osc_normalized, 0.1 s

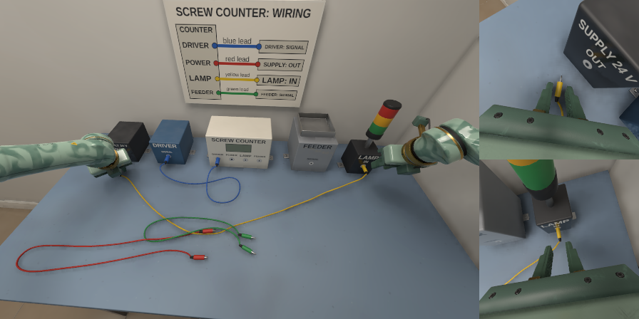R 583 -399 117, 49 0 -87, 0 -100 -1, 26. L 590 475 17, 39 31 -87, 61 -79 -1, 25. Base. Head 4 46. Camera 153 5 559, 69 5 -72, 6 -100 0

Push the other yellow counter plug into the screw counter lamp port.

[0.000, 0.000, 0.000, 0.000, 0.000, 0.000, 0.53, 0.000, 0.000, 0.000, 0.000, 0.000, 0.000, 1.00, 0.000, 0.000, 0.000, 0.000, 0.000]
